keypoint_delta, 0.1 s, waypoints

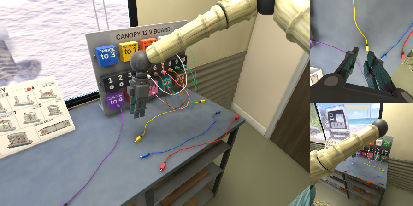R -91 442 604, -15 99 -7, 52 1 -85, 26. Camera 1439, -1 55 84, 100 3 0

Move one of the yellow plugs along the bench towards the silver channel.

R505584495497501481520501501
